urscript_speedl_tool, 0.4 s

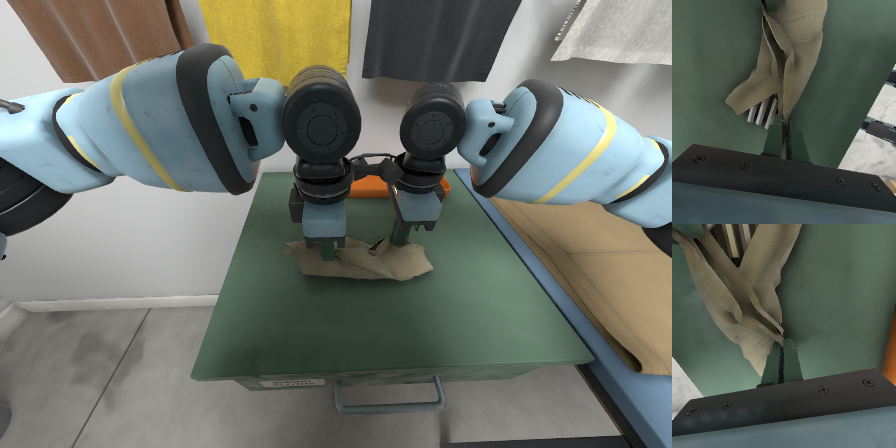R 116 310 277, 0 100 0, -3 0 100, 3. L -13 285 226, 1 100 1, 1 1 -100, 7. Base. Head 0 45. Camera 1152, 0 71 71, 100 0 0

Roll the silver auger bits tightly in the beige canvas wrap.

speedl(in_tool([0.005, 0.038, 0.008, 0.00, 0.00, 0.00]), a=5) # right
rq_move(242) # right
speedl(in_tool([0.002, -0.015, -0.013, 0.00, 0.00, 0.00]), a=5) # left
rq_move(239) # left
set_base([0.000, 0.000, 0.000])
set_head([0.00, 0.00])
